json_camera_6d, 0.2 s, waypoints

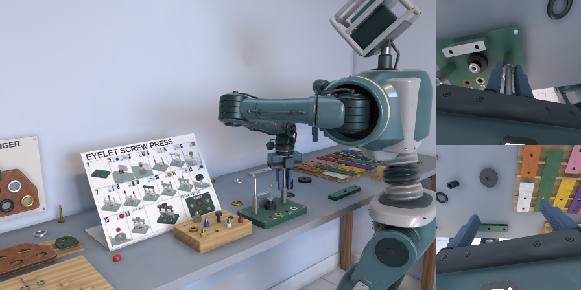R 436 -38 1677, 4 97 22, 59 -20 78, 110. L 234 145 1393, 3 98 22, 97 -8 24, 21. Base. Camera 540, -3 -97 -22
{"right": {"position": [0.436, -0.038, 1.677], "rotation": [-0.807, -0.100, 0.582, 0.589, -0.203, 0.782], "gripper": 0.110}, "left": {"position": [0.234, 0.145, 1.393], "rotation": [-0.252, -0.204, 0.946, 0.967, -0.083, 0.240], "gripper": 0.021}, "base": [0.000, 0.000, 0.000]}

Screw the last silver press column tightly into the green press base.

{"right": {"position": [0.436, -0.037, 1.677], "rotation": [-0.808, -0.099, 0.581, 0.588, -0.203, 0.783], "gripper": 0.110}, "left": {"position": [0.233, 0.146, 1.392], "rotation": [0.215, -0.225, 0.950, 0.976, 0.016, -0.217], "gripper": 0.000}, "base": [0.000, 0.000, 0.000]}
